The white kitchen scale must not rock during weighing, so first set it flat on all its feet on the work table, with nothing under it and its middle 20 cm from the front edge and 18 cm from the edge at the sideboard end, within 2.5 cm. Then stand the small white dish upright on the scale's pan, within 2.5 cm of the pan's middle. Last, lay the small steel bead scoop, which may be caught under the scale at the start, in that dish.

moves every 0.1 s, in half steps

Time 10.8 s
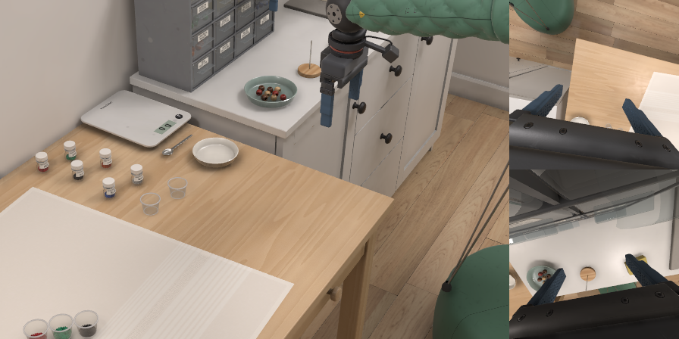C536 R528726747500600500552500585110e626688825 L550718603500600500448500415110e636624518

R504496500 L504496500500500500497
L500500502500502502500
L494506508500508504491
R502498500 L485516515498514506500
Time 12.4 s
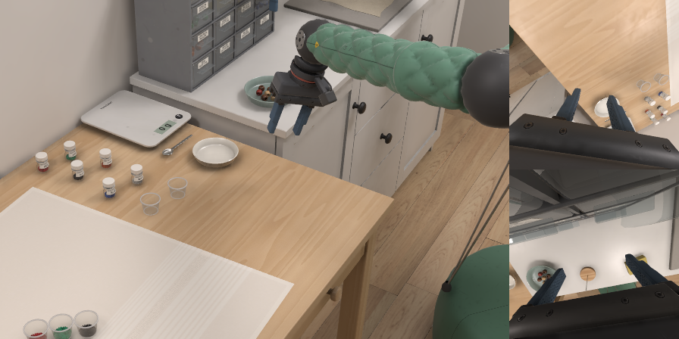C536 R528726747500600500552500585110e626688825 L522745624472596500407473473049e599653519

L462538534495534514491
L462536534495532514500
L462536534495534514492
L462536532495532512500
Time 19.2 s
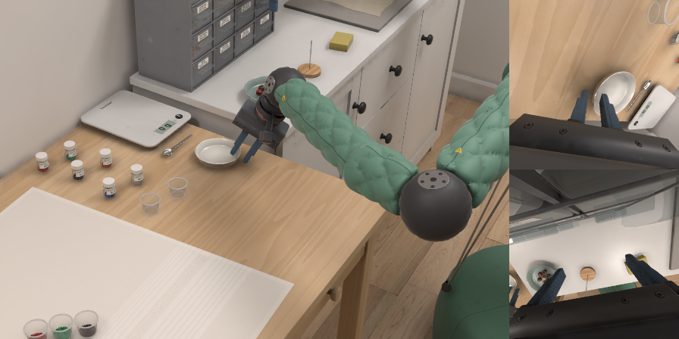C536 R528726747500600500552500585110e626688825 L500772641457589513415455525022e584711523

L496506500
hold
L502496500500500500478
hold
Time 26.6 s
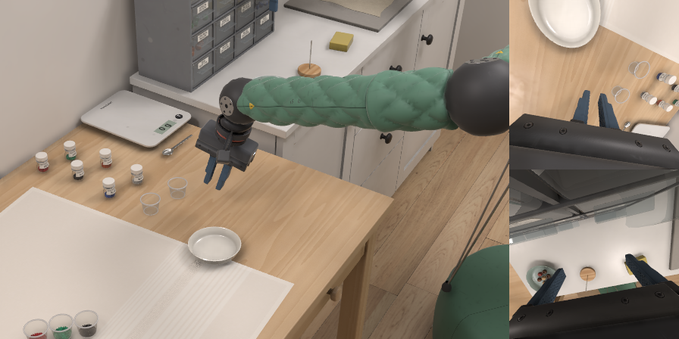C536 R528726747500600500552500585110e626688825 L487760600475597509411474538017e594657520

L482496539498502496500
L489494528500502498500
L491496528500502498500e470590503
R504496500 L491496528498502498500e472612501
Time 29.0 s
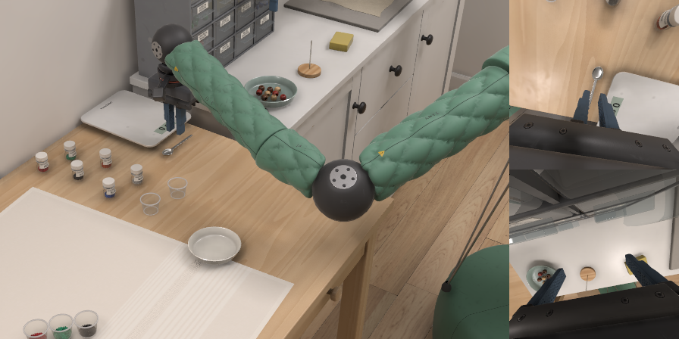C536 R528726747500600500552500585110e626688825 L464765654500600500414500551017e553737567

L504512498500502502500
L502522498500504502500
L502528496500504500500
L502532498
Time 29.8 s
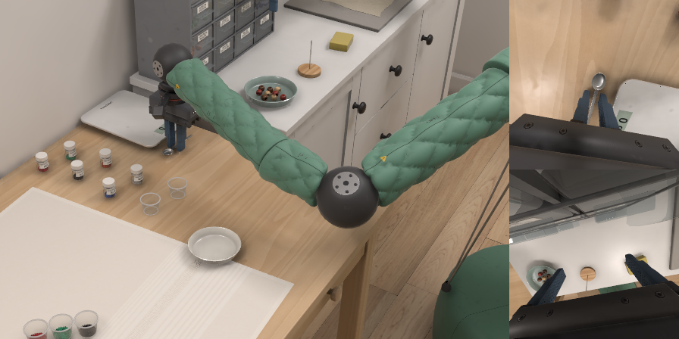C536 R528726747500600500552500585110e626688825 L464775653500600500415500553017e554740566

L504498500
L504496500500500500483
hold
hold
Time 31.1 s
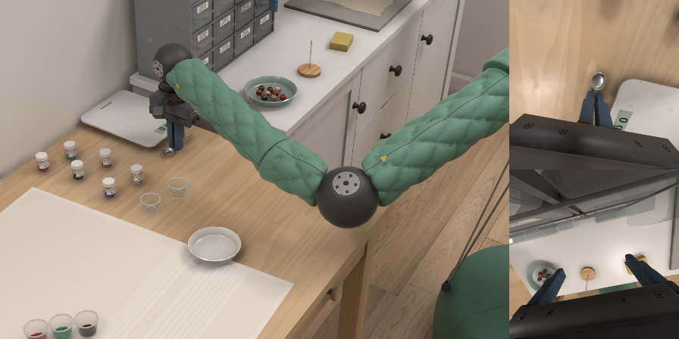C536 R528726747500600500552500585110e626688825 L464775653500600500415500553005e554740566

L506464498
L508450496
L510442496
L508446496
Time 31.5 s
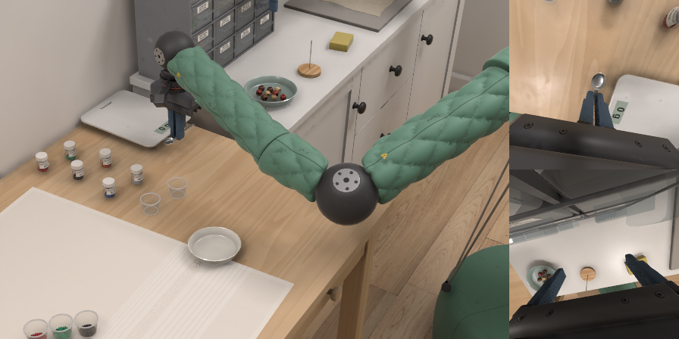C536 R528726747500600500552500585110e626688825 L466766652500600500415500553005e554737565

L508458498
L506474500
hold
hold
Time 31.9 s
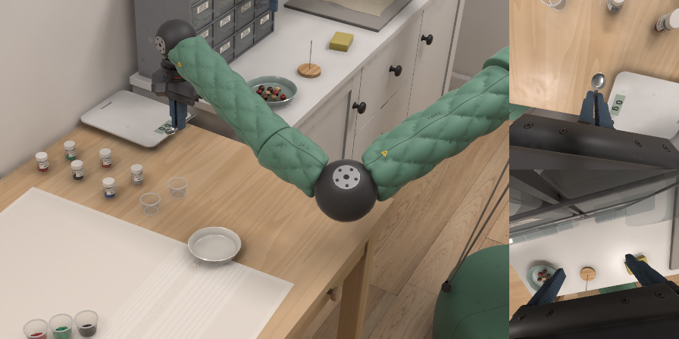C536 R528726747500600500552500585110e626688825 L466761652500600500415500553005e553736565

hold
L503496488
L505496474500502502500
L506494454500506502500
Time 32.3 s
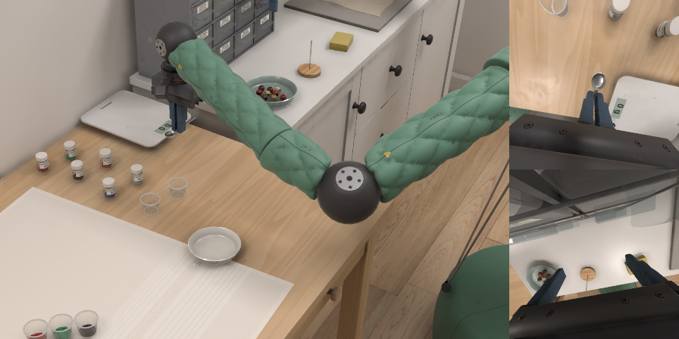C536 R528726747500600500552500585110e626688825 L467761648499600500416500554005e554735563

L509496436500508500500
L510496414500510500500
L511496400500510500500
L511494390500510500500
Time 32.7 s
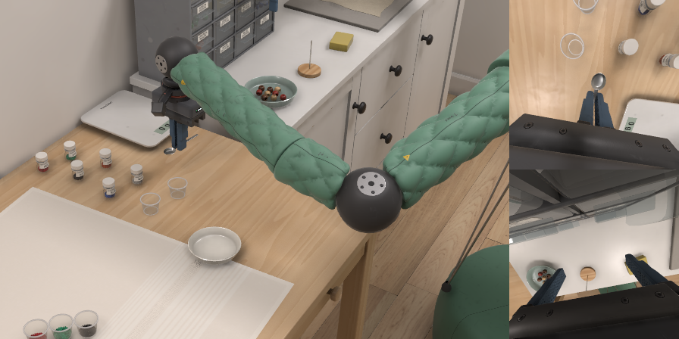C536 R528726747500600500552500585110e626688825 L468761629499600500420500560005e562729549

L513496392500512500500
L513496390500512500500
L511496394500512500500
L511496392500512500500
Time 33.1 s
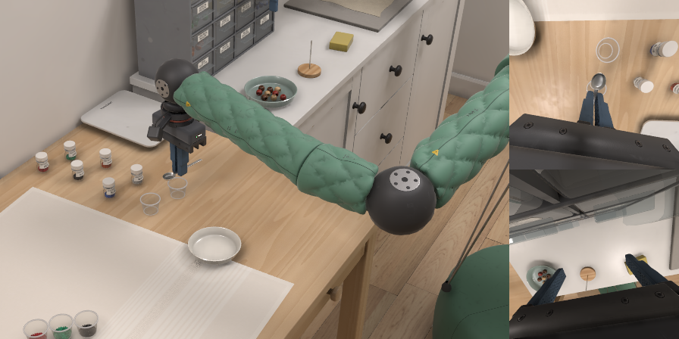C536 R528726747500600500552500585110e626688825 L470761606500600500426500567005e572717534

L511498396500510500500
L510506414500510500500
L509518432500510500500
L508528456
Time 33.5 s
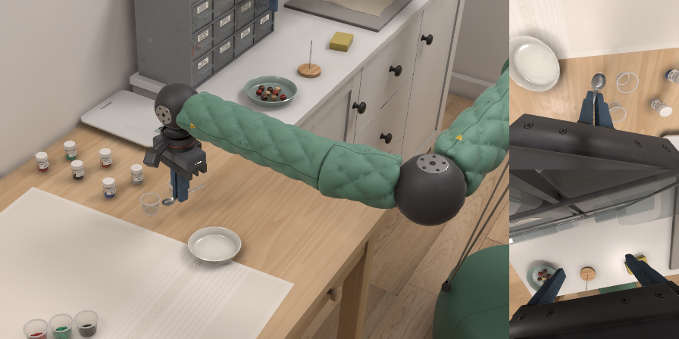C536 R528726747500600500552500585110e626688825 L472764589500600500431500572005e581703524

L505532474
L503538486
L502538492
L504532498
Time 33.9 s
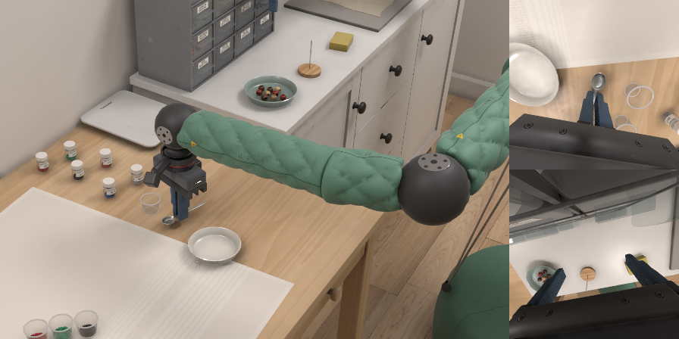C536 R528726747500600500552500585110e626688825 L472773586500600500431500572005e582702523

L504524500500500500517
L504512500
hold
hold
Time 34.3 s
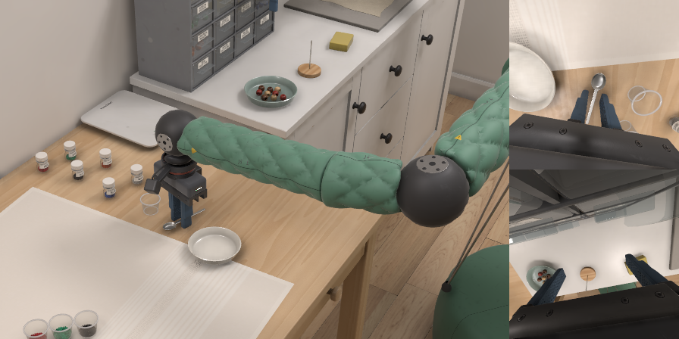C536 R528726747500600500552500585110e626688825 L472776586500600500431500572022e582704523

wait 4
L502494500
hold
hold
hold
L504482500
L504466502
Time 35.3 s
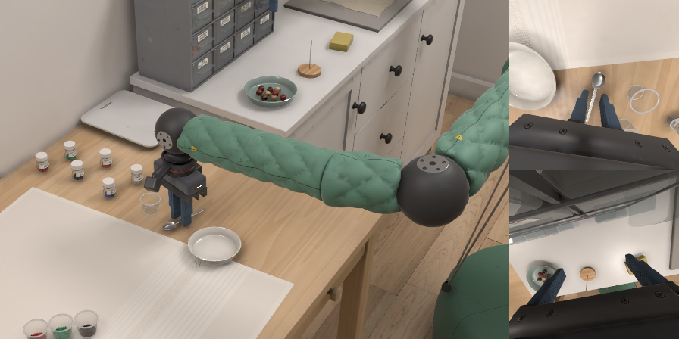C536 R528726747500600500552500585110e626688825 L472774586500600500431500572022e582703523

L504444504
L504432510500500502500
L503436526506498508500
L502454548511496515500
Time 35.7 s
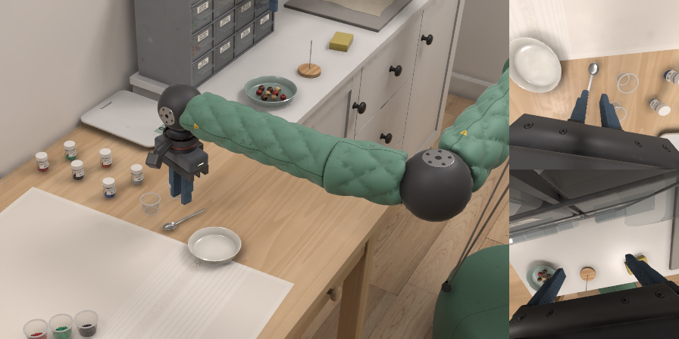C536 R528726747500600500552500585110e626688825 L472762591496600503431495572022e583700523

L501472570517494521500
L500486584521492525500
L500494592523492527500
L502498594523492527500
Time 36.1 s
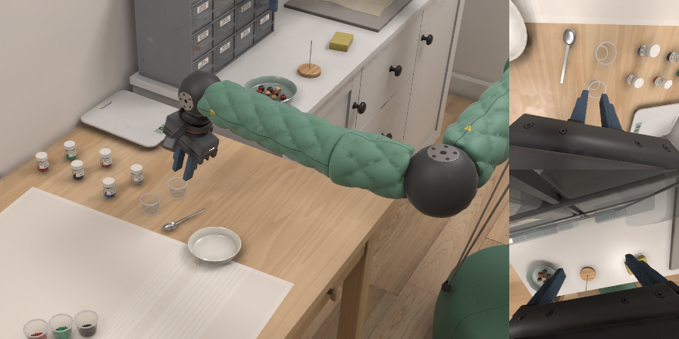C536 R528726747500600500552500585110e626688825 L471759609478596517430472565022e584697522

L502498596523492527500
L502496594523492527500
L502496594523492529500
L500496594523492529500
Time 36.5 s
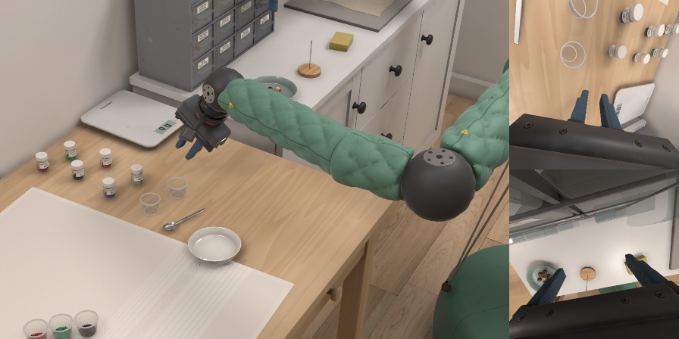C536 R528726747500600500552500585110e626688825 L471759629457586530434448555022e583699522

L498498594523492529500
L496502590523492527500e479564523
L492506588523492527500e477574529
L490510590523494527500e476590535
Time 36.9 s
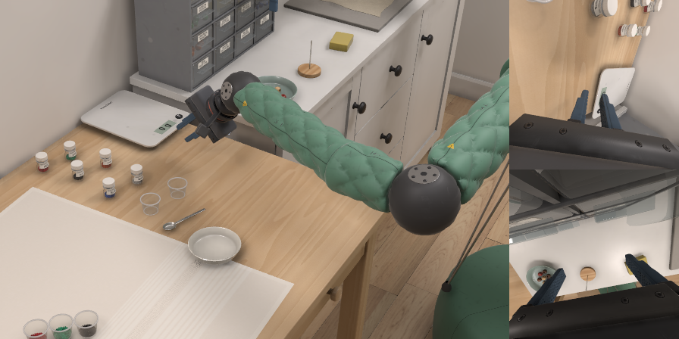C536 R528726747500600500552500585110e626688825 L469761649440569540444428541022e580710526

L486516579521494525500e478602541
L485516569519494525500
L490514552515494519500
L492506534509496512500
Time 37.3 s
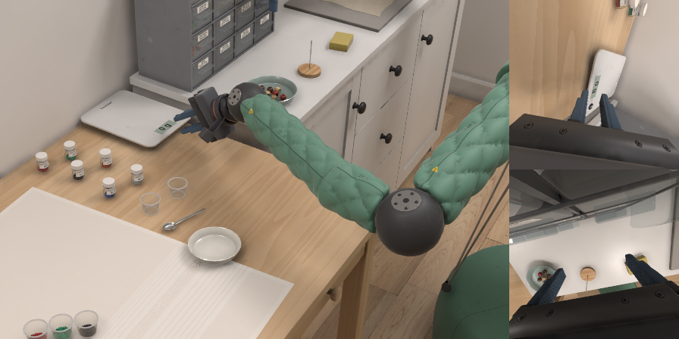C536 R528726747500600500552500585110e626688825 L466765662429554544454416529022e577728533

L497498514504498506500
hold
hold
hold
L498504504
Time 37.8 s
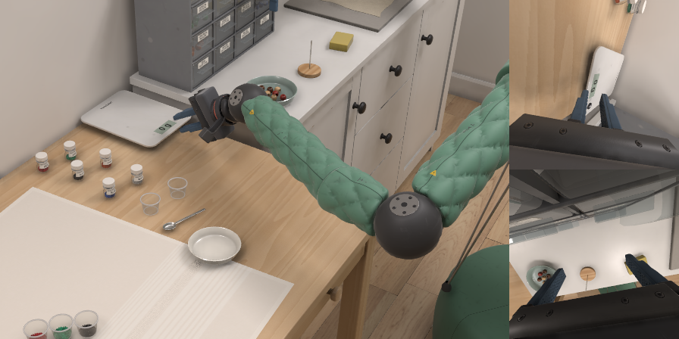C536 R528726747500600500552500585110e626688825 L466765663428553545455415528022e577731534

L494512506
L488522509
L485526511
L485520511
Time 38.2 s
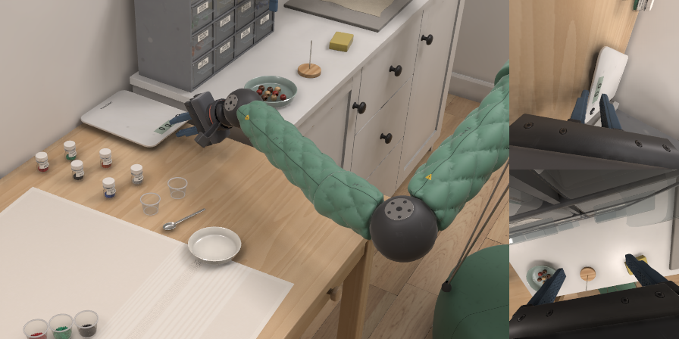C536 R528726747500600500552500585110e626688825 L463770665428553545455415528022e576736537

L486508509
L488500509
L488500509
hold
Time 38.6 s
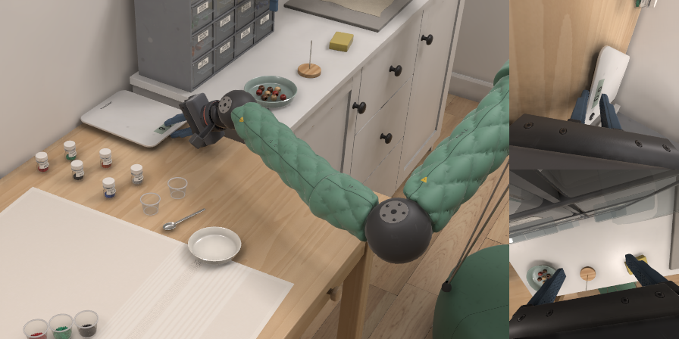C536 R528726747500600500552500585110e626688825 L460771667428553545455415528022e574739540

L496500504500500500478
hold
hold
hold
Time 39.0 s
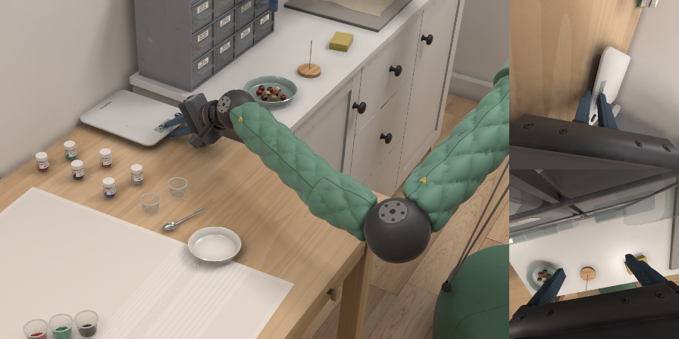C536 R528726747500600500552500585110e626688825 L459772667428553544455415528012e574739540

hold
hold
hold
hold
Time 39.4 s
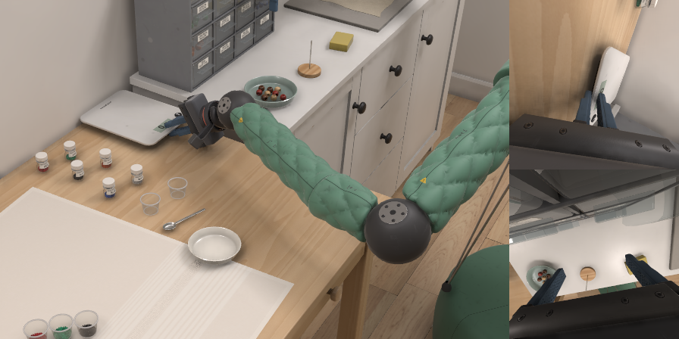C536 R528726747500600500552500585110e626688825 L459772667428553545455415528012e574739540

hold
hold
L500494502500500500500
L500490502504500506500
L502486500508500510500
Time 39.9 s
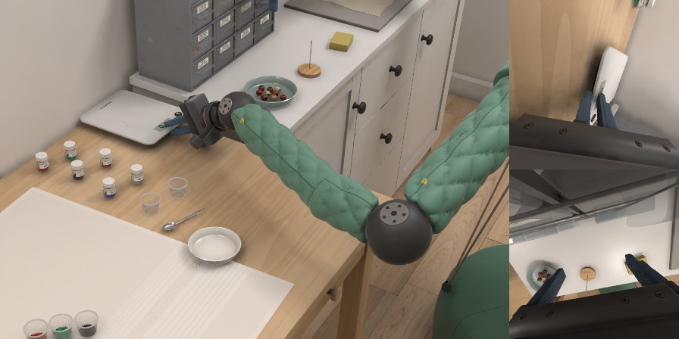C536 R528726747500600500552500585110e626688825 L459771667426550545458413526011e575739540

L504484498507500514500
L506482498507500514500
L510484496507500512500
L512484497506500510500
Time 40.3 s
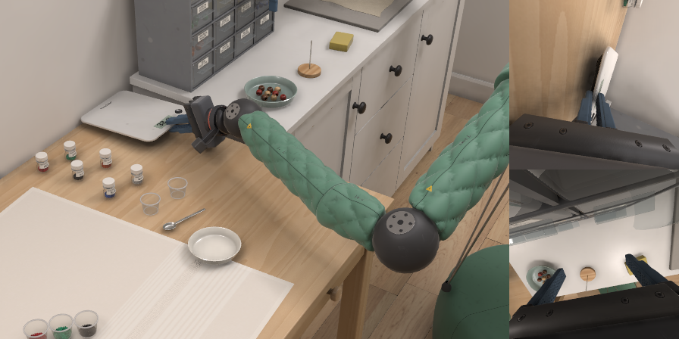C536 R528726747500600500552500585110e626688825 L460768667422539548467408521009e578743538

R504496500 L510488496504500506500
hold
hold
hold
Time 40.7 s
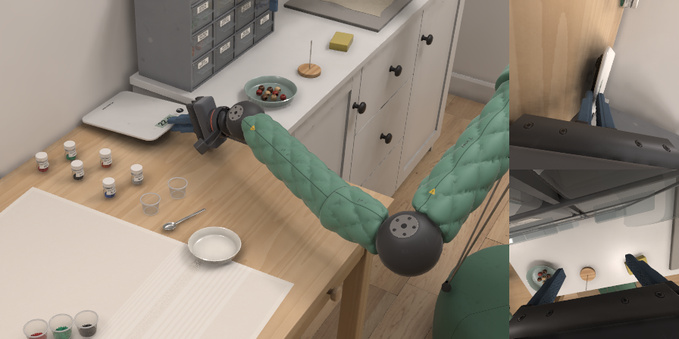C536 R528726747500600500552500585110e626688825 L461768666421537549469407519009e580744538

L508496494
L514496491
L523496483
L533496477
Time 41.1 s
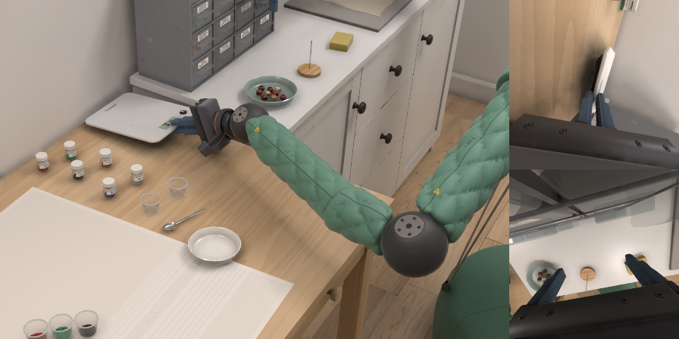C536 R528726747500600500552500585110e626688825 L464767663421537549469407519008e581742535

L542496468
L548496460
R502496498 L552496456498502498500
L550498456498504498500e520426459
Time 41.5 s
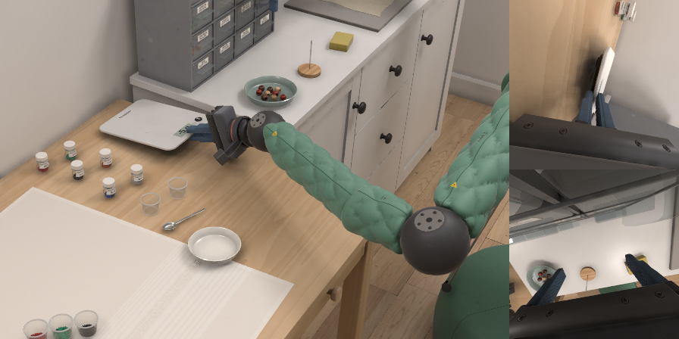C536 R528726747500600500552500585110e626688825 L473767655421537550469407520008e587732526

L544498460498504500500e512418466
L538498466498504500500e503416476
R504498502 L534496467e497408482
L532494465e493400488
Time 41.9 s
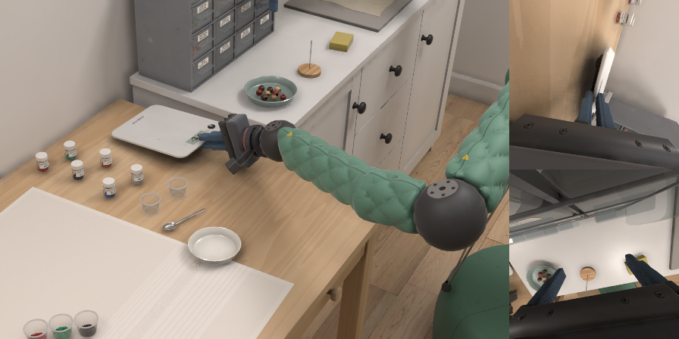C536 R528726747500600500552500585110e626688825 L480767649422536552470407520008e590713519

L515464483500500502500e465360510
L527496483498502498500e461362522
R502496502 L533506481498504496500
L527504475
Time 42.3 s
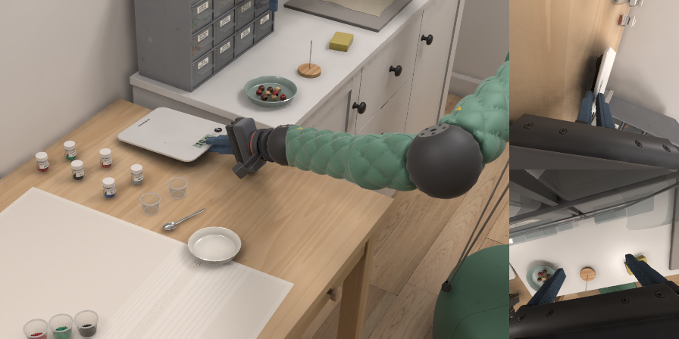C536 R528726747500600500552500585110e626688825 L484768646423537553470407521009e584688521

L519492477498502500500
L525494475498502500500e498460508
L538498466498504500500e504444506
L548496456498506498500e512436505
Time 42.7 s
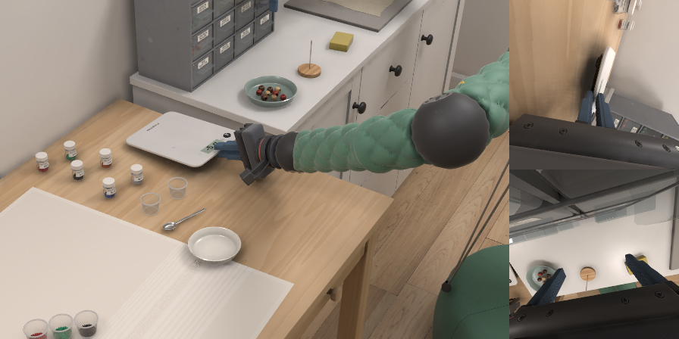C536 R528726747500600500552500585110e626688825 L490768640425536555471407521008e584674523

L552494452498504498500e520442497
L552496450498504500500e522454495
L550498450498504500500e524460493
L548498450498504498500e524462495
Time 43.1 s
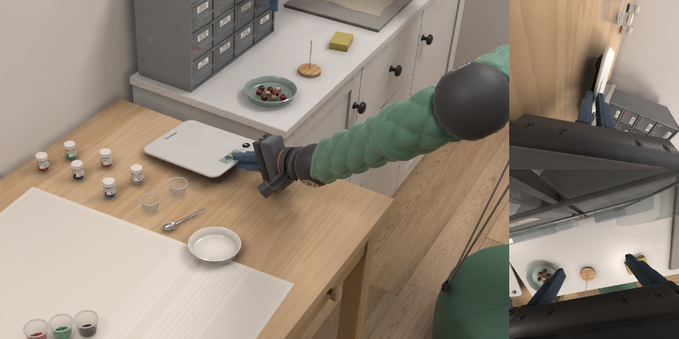C536 R528726747500600500552500585110e626688825 L500767630427536558471407522008e590660522

L546498450498504498500e524462495
L546498450498506500500e522466497
L544498450
L544496450498504500500
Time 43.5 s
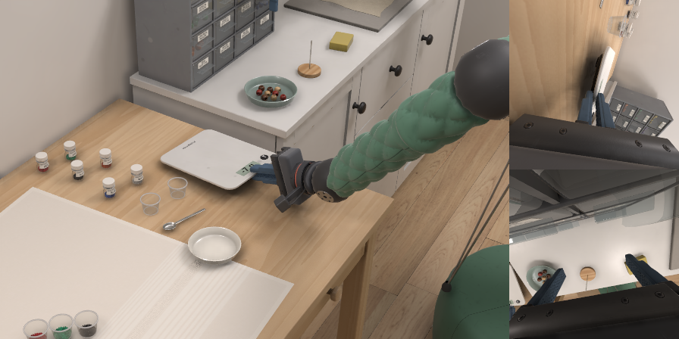C536 R528726747500600500552500585110e626688825 L510768619429536560472407524008e597650521

L542496450498504498500
L538496450498504498500
L538498450498504500500
L538498450498504500500e510474508
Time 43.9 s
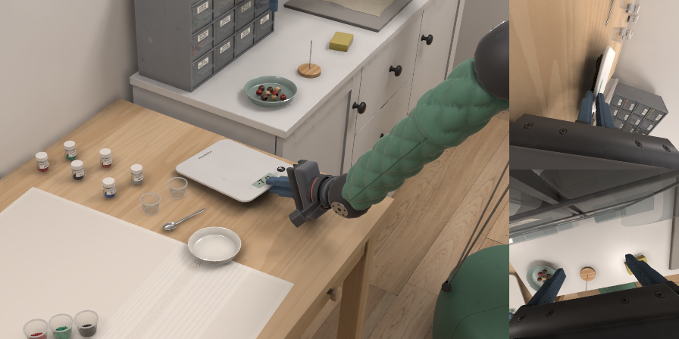C536 R528726747500600500552500585110e626688825 L518768608432536563473407525008e603642521

L538498450498504500500
L538496448
L538496450
L538496450498500498500
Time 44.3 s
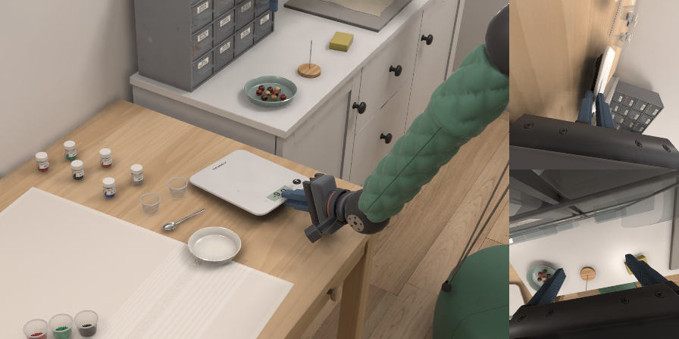C536 R528726747500600500552500585110e626688825 L526768597433536564474407525008e606635523

L538498450
L538498450
L538500452496498498500
L536504456492500494500
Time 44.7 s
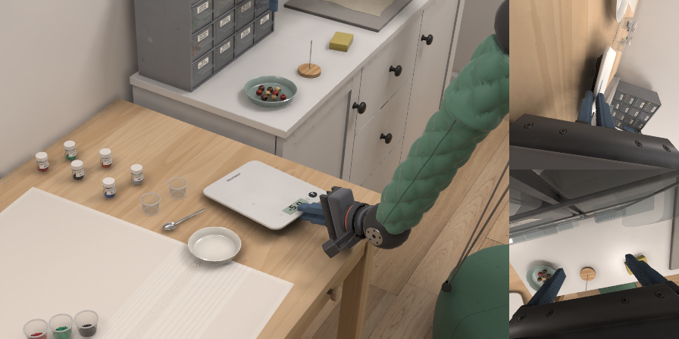C536 R528726747500600500552500585110e626688825 L534768587433538564473407526008e609629525

L532506461488500489500
L525508469488498489500
L517508479488498491500
L511510486490500492500
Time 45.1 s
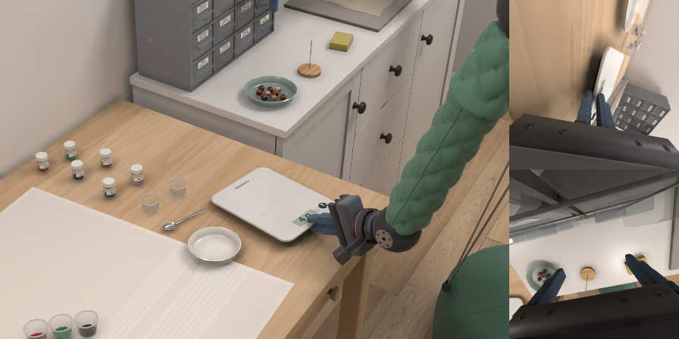C536 R528726747500600500552500585110e626688825 L538770581436547561466412532010e609625528

L506508492
L504506498498500500510
L504502500500500502507
hold
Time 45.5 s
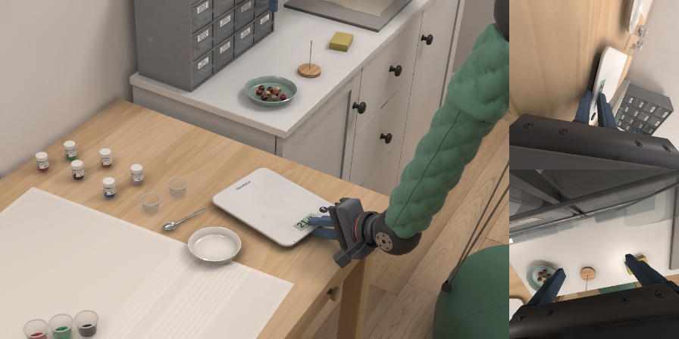C536 R528726747500600500552500585110e626688825 L538772580436547561466412533015e608625528

L504498498498500498500
R502498500
hold
L504500498
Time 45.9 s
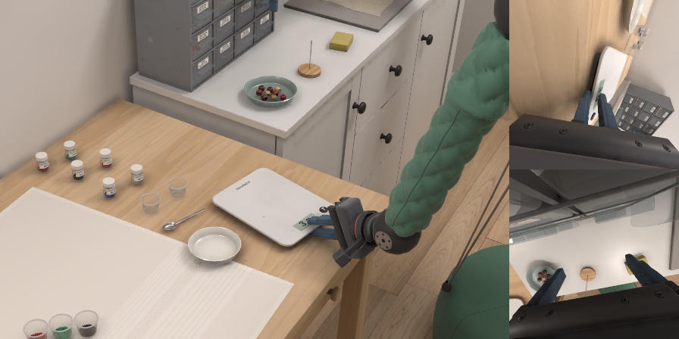C536 R528726747500600500552500585110e626688825 L538772580437548561466412533015e608625528

hold
hold
L512492491e492496508
L521486481
